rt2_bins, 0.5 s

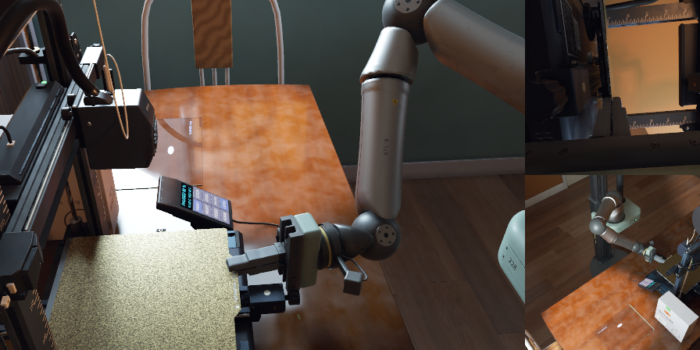R 566 -26 104, 98 21 0, 0 0 100, 1. Camera 587 505 646, -9 -81 -58, -99 10 1

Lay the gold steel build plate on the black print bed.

0 128 128 127 127 130 128 221
